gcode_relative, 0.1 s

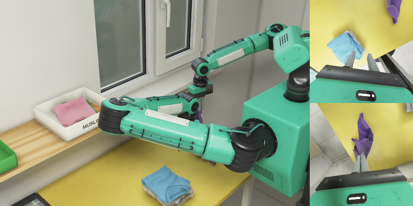R 571 -128 994, -6 1 -100, 20 98 -1, 2. L 417 132 974, 0 1 -100, -64 -77 -1, 38. Base. Camera -458 1077 1907, 65 -58 -49, -67 -75 0

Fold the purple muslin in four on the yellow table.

T1 G91 G1 X-4.8 Y1.0 Z8.5 A-0.2 B-0.6 C-0.1 S0.0
